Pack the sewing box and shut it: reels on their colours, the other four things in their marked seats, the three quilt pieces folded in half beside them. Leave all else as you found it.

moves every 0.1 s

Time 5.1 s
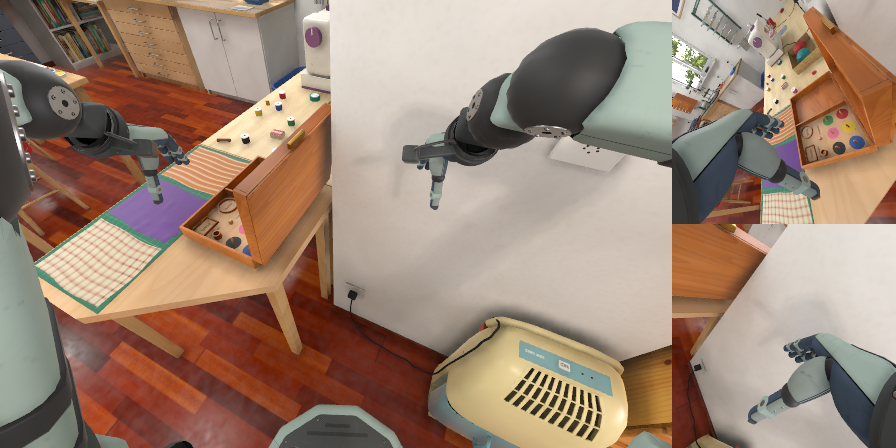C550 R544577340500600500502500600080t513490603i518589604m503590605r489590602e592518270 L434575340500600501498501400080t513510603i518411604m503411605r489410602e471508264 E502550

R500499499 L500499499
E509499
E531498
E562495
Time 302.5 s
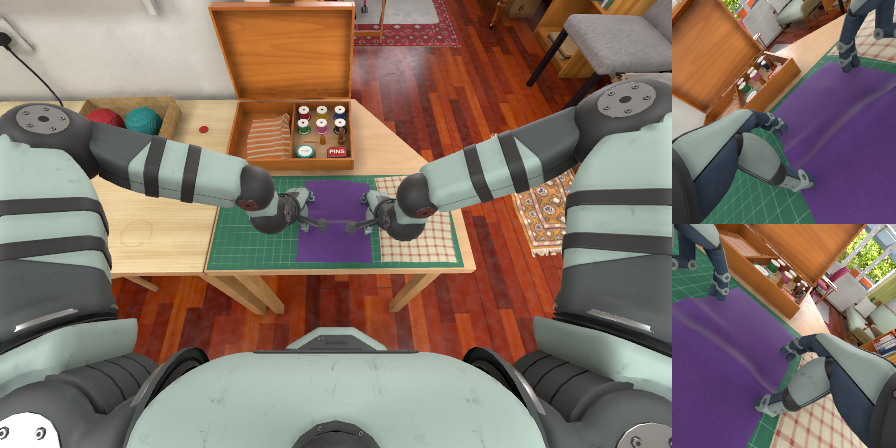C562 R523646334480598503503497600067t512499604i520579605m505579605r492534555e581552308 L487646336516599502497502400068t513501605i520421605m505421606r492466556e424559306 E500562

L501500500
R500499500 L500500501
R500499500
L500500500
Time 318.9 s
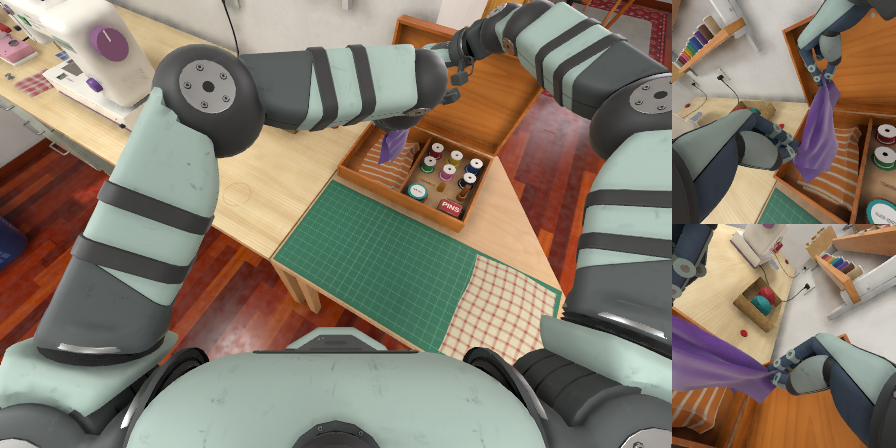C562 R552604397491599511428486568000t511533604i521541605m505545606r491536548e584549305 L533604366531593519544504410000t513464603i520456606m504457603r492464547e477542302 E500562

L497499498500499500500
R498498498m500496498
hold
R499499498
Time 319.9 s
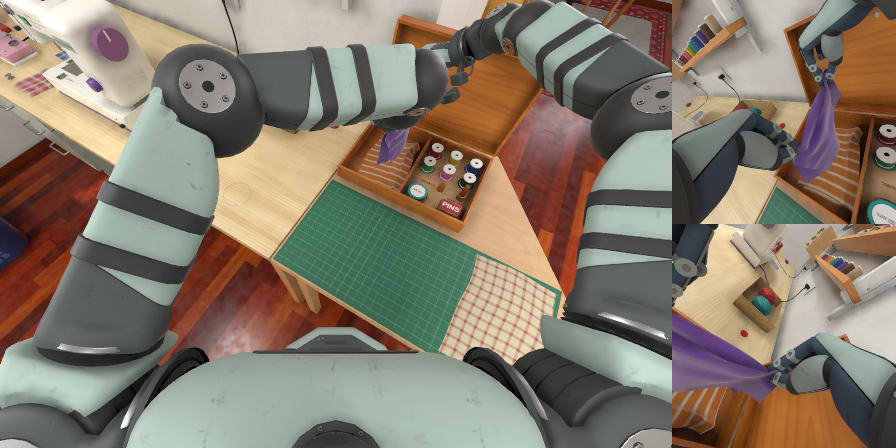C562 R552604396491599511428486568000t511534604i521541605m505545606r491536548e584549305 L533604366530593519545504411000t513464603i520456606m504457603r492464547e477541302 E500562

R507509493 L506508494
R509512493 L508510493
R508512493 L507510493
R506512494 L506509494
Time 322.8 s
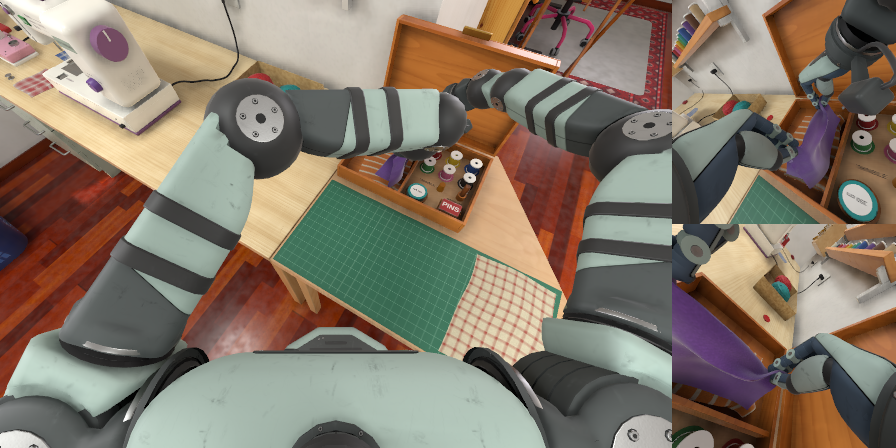C562 R555628391491599511428486568000t511534605i521540605m505545606r491536548e591559304 L541615361530593519545504411000t513464603i520456606m504457603r492464547e485548301 E500562

R501495501 L499504497
R502493502 L499507497
R502494502 L500507497
R501496502 L499505498
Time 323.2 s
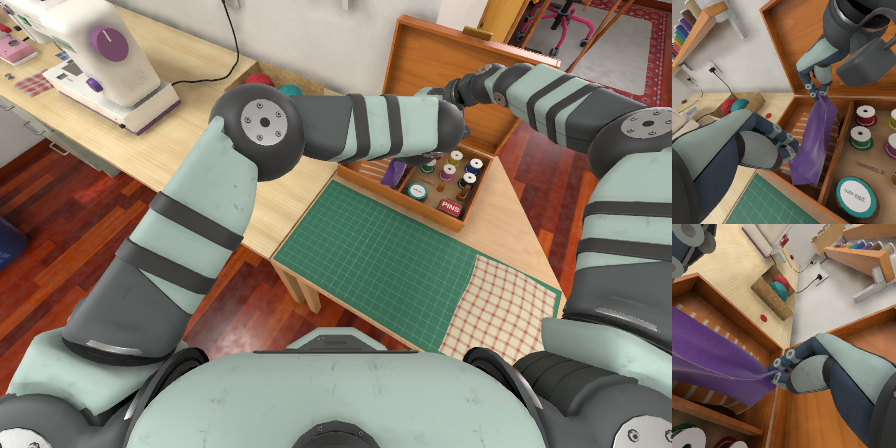C562 R556626392491599511428486568000t511534605i521540605m505545606r491536548e591558305 L541618360530593519545504411000t513464603i520456606m504457603r492464547e485549301 E500562

R500497501 L499505499
R500498500 L499505499
R500499500 L499504498
R500499500 L498503498
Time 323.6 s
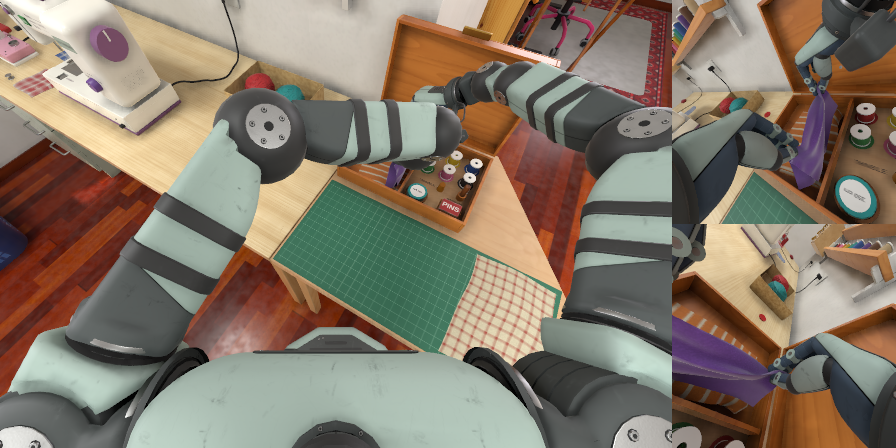C562 R556626393491599511428486568000t511534605i521540605m505545606r491536548e590559305 L541620360530593519545504411000t513464603i520456606m504457603r492464547e485551301 E500562

L498504498
Rt503510497i497494497
Rt503512496i497493497m500494497 L499501498
Rt503514495i497492497m500493496r500500499
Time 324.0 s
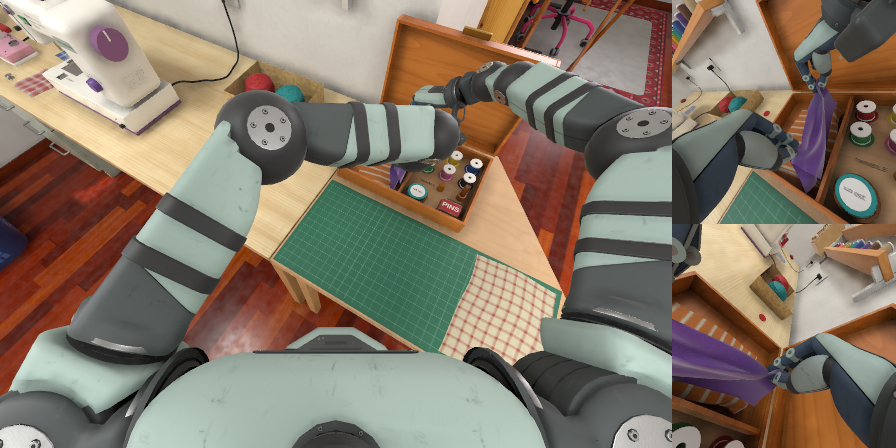C562 R556626393491599511428486568000t511534604i521541605m505545606r491536548e590559305 L541622360530593519545504411000t513464603i520456606m504457603r492464547e485551301 E500562

Rt503515494i496491496m499492495
Rt503517493m499491495
Rt504519493i495490496
hold
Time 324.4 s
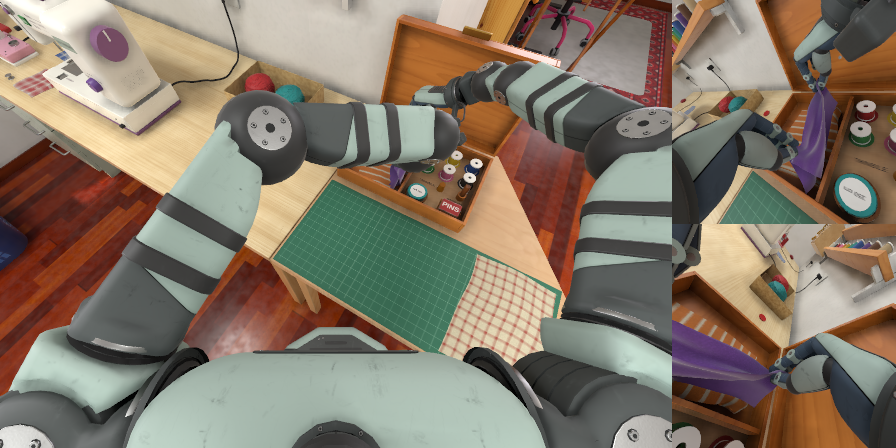C562 R556626393491599511428486568000t510534604i518541605m505545606r491536547e590559305 L541622360530593519545504411000t513464603i520456606m504457603r492464547e486552301 E500562

hold
Ri499488495
hold
Rt506519492
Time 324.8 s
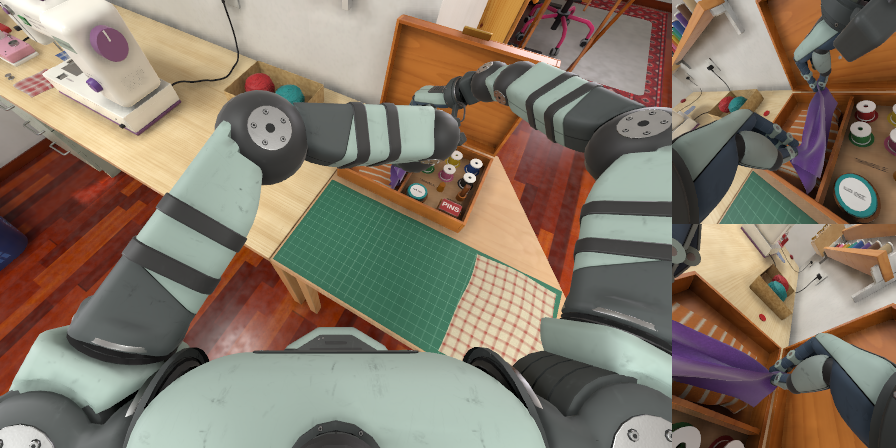C562 R556626393491599511428486568000t509533605i519541605m506545606r491536547e590559305 L541622360530593519545504411000t513464603i520456606m504457603r492464547e486552301 E500562

hold
Rt505514495i499492497m499493497
Rt504510497i499494498m499495498
hold
Ri498495498
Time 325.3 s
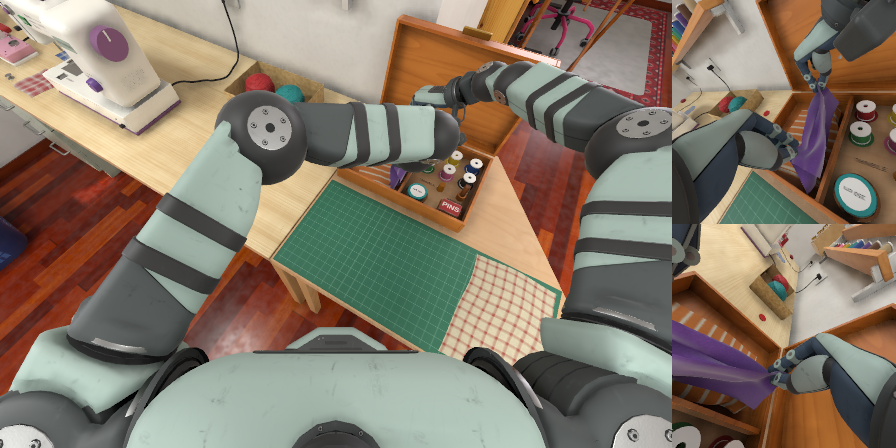C562 R556626393491599511428486568000t510533605i520540605m505545606r491536547e590559305 L541622360530593519545504411000t513464603i520456606m504457603r492464547e486552301 E500562

Rr500500501
hold
hold
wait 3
L499497499
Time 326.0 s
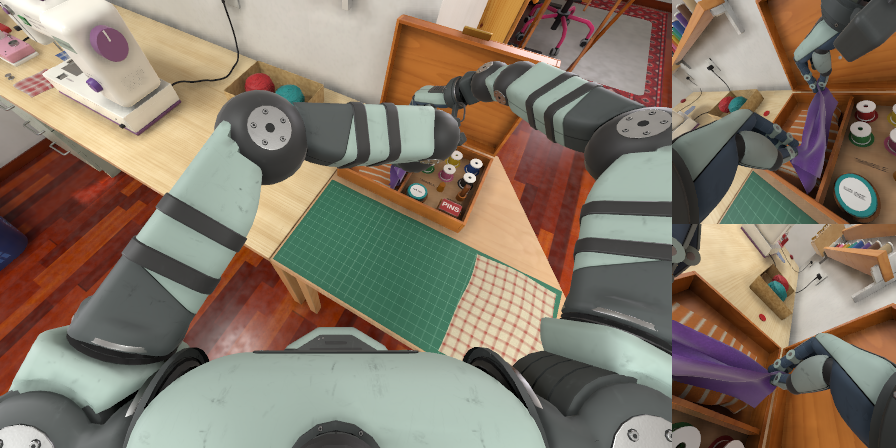C562 R556626393491599511428486568000t510533605i521540605m505545606r491536548e590559305 L541621360530593519545504411000t513464603i520456606m504457603r492464547e486552301 E500562

R498499497 L499491499
R496500495 L499484499
R496500495 L499483498
R497500496 L499485499
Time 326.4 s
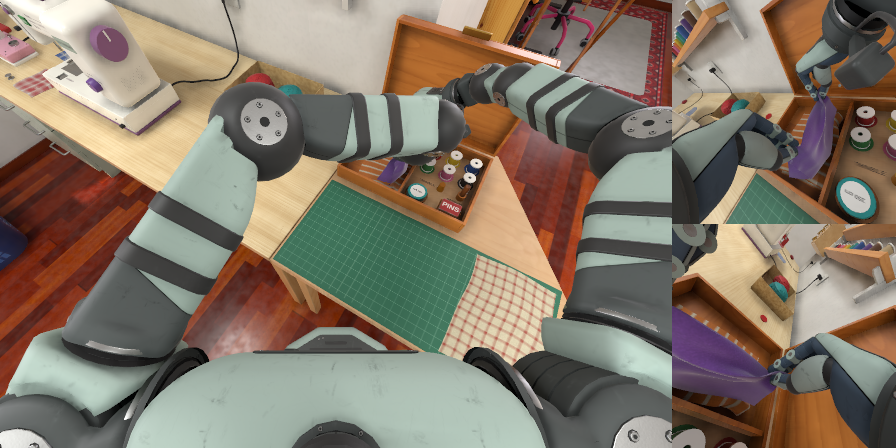C562 R556626392491599511428486568000t510533605i521540605m505545606r491536548e591558305 L541616360530593519545504411000t513464603i520456606m504457603r492464547e485549301 E500562

R498500497 L499490499
R498501497 L499494499
L499497499
R500500499
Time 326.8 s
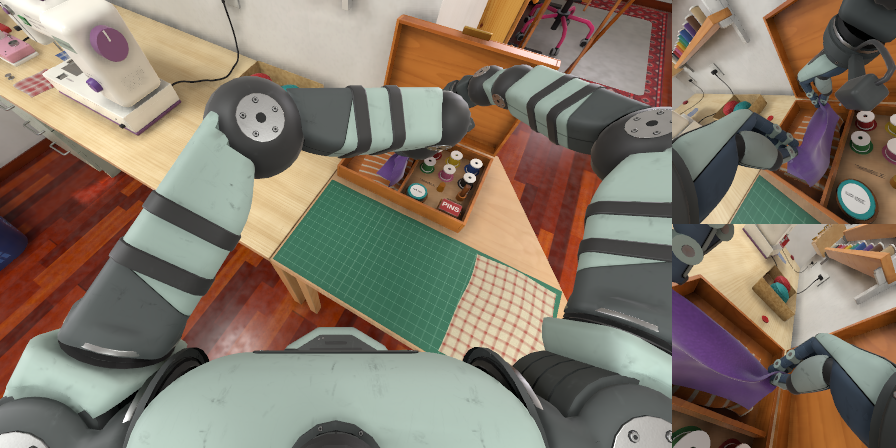C562 R555627391491599511428486568000t510533605i521539605m505545606r491536548e591558304 L542614360530593519545504411000t513464603i520456606m504457603r492464547e485547300 E500562

R500500499 L497501499
R499501499 L495503500
R499502499 L494505502
R499502500 L493506502
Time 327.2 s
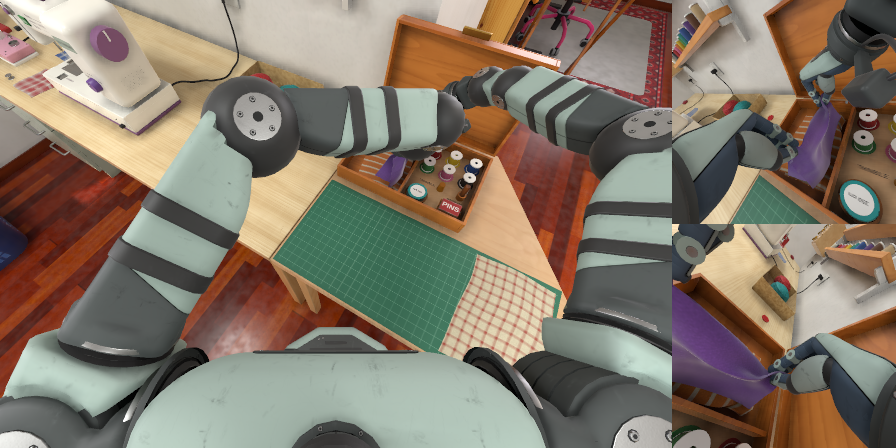C562 R555627391491599511428486568000t510533605i521539605m505545606r491536548e591558305 L540615361530593519545504411000t513464603i520456606m504457603r492464547e484548301 E500562

R500502500 L493506502
R499501500 L494505501
R499501500 L495505501
R499500501 L495506501
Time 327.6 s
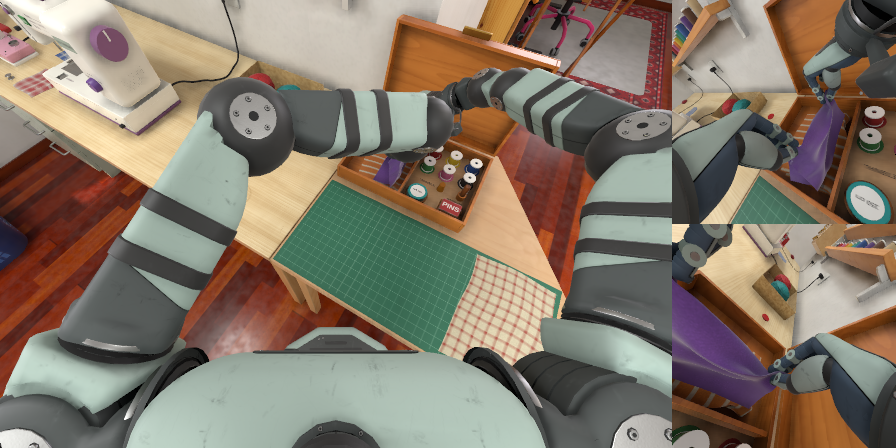C562 R555628392491599511428486568000t510533605i521539605m505545606r491536548e591559305 L538618362530593519545504411000t513464603i520456606m504457603r492464547e482549302 E500562

R498500502 L495506501
R498500502 L495505501
L497503500
hold
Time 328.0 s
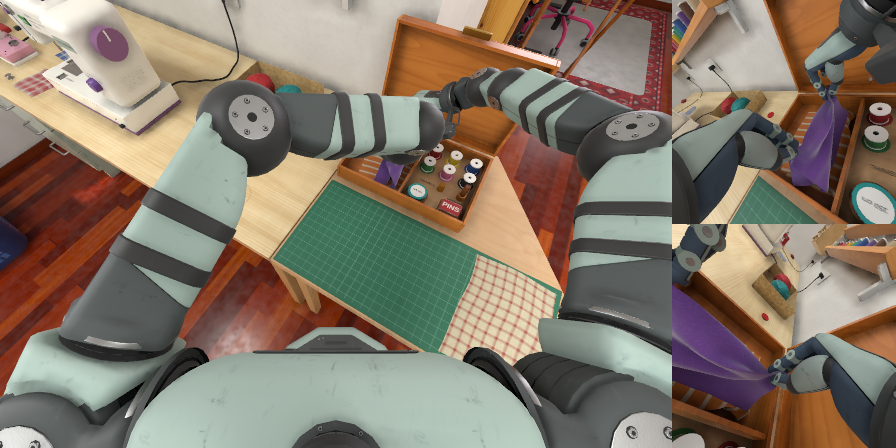C562 R555629393491599511428486568000t510533605i521540605m505545606r491536548e589560306 L537621363530593519545504411000t513464603i520456606m504457603r492464547e482550303 E500562

hold
hold
hold
hold
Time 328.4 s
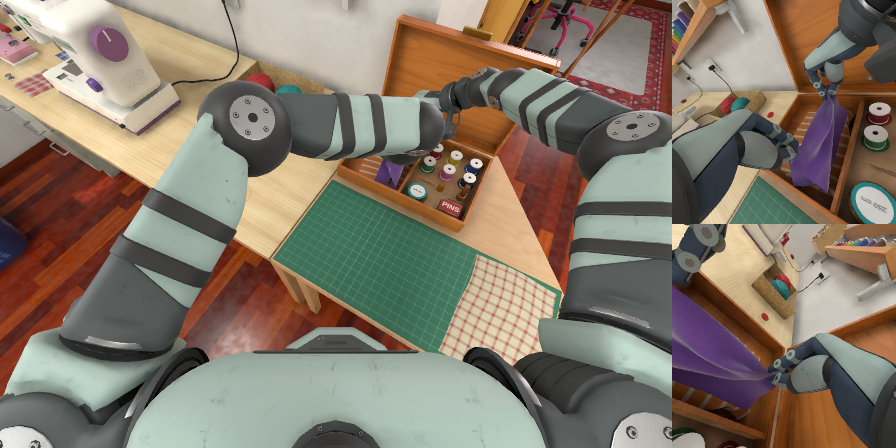C562 R555629393491599511428486568000t510533605i521540605m505545606r491536548e589560306 L537621363530593519545504411000t513464603i520456606m504457603r492464547e482550303 E500562

hold
hold
hold
hold
R498488499501500501500 L498491499
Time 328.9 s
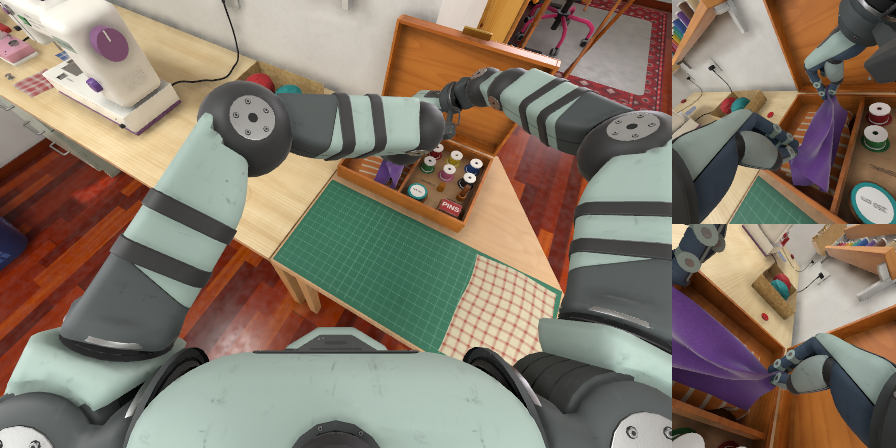C562 R555629393491599511428486568000t510533605i521540605m505545606r491536548e589560306 L537620363530593519545504411000t513464603i520456606m504457603r492464547e482550303 E500562

R498476499502500502500 L497483500
R497473499503500502500 L495481500
R495478500503500502500 L494484501
R493484502502500502500 L493489502
